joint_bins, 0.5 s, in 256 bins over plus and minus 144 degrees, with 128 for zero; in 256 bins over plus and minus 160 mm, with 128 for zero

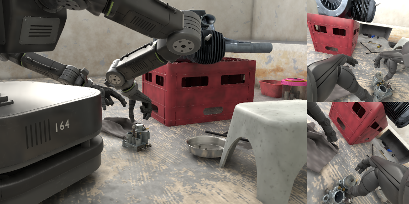R joints 66 41 -111 115 19 -80 114, 441 -157 103, 0 -1 -100, 94 -33 0, 46, tips 13 10 105, 20 69 105, 5 68 105, -8 33 56, -18 33 50. L joints 54 35 -97 101 5 -20 118, 444 -45 136, -15 -73 -67, -98 21 -1, 81, tips 13 11 103, 20 -89 104, 5 -90 105, -8 -34 55, -18 -33 50. Torso joints 59. Camera -521 -758 409, 85 48 -21, 49 -87 0

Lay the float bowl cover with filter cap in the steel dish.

125 127 128 125 126 130 129 147 128 128 128 128 128 128 128 128 128 128 128 128 128 128 128 128 128 128 128 128 128 128 255 128 128 128 128 128 128 128 128 128 128 128 128 128 128 128 128
